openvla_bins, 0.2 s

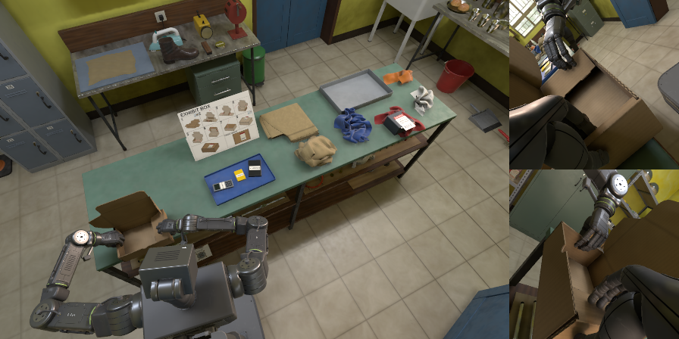R -426 308 1334, -29 46 84, -95 -25 -19, 39, tips 12 15 104, 18 64 105, 3 68 105, -10 68 102, -23 66 92. L -650 363 1319, 1 53 85, -92 35 -20, 5, tips 13 -29 104, 17 -46 105, 3 -47 105, -10 -47 102, -23 -46 92. Base. Camera 2177, -1 -53 -85

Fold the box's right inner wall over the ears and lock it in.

122 129 130 126 111 122 154 128 126 128 128 130 128 128 130 128 128 129 128 128 130 128 128 128 128 128 128 128 0 127 132 130 128 126 129 128 126 128 128 127 129 128 128 128 128 128 128
